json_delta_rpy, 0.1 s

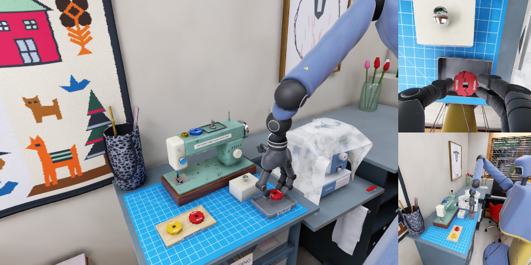R 511 22 892, 0 0 -100, 4 -100 0, 45, tips 0 -33 176, 15 33 178, -15 34 178. Camera -26 539 1447, 84 -38 -40, -44 -90 -7

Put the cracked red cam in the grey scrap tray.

{"arm": {"position": {"x": -0.4, "y": -0.4, "z": -6.4}, "grip": 0.20}}
